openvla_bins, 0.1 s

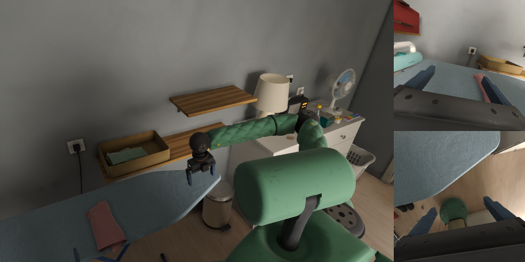R 21 217 1172, 5 81 58, 86 -33 39, 110. L -486 447 877, -50 -47 72, 86 -23 45, 110. Base. Camera 975, 4 -85 -53

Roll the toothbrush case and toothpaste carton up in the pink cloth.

128 128 128 128 128 128 255 128 128 128 128 128 128 255 128 128 128
